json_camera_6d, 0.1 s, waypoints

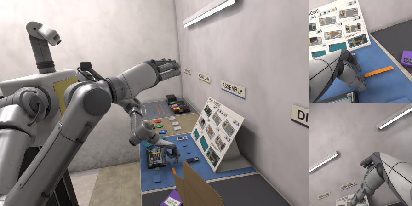R 5 -84 553, 39 -7 92, 82 -43 -38, 104, tips 9 -10 133, 25 112 135, 7 113 135, -11 113 131. L 94 326 983, 20 98 -2, -97 20 -17, 5, tips 17 -35 122, 18 -65 124, 7 -47 80, -11 -43 71. Base. Camera 628, -13 -95 -28
{"right": {"position": [0.005, -0.084, 0.553], "rotation": [-0.419, -0.902, 0.107, 0.821, -0.426, -0.380], "gripper": 0.104, "thumb": [0.009, -0.010, 0.133], "index": [0.025, 0.112, 0.135], "middle": [0.007, 0.113, 0.135], "ring": [-0.011, 0.113, 0.131]}, "left": {"position": [0.094, 0.326, 0.983], "rotation": [0.161, -0.049, -0.986, -0.966, 0.198, -0.168], "gripper": 0.005, "thumb": [0.017, -0.035, 0.122], "index": [0.018, -0.065, 0.124], "middle": [0.007, -0.047, 0.080], "ring": [-0.011, -0.043, 0.071]}, "base": [0.000, 0.000, 0.000]}

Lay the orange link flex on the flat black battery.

{"right": {"position": [0.005, -0.085, 0.554], "rotation": [-0.419, -0.901, 0.107, 0.820, -0.427, -0.380], "gripper": 0.104, "thumb": [0.009, -0.010, 0.133], "index": [0.025, 0.112, 0.135], "middle": [0.007, 0.113, 0.135], "ring": [-0.011, 0.113, 0.131]}, "left": {"position": [0.094, 0.328, 0.985], "rotation": [0.159, -0.050, -0.986, -0.966, 0.200, -0.166], "gripper": 0.005, "thumb": [0.017, -0.035, 0.122], "index": [0.018, -0.066, 0.124], "middle": [0.007, -0.047, 0.080], "ring": [-0.011, -0.044, 0.071]}, "base": [0.000, 0.000, 0.000]}
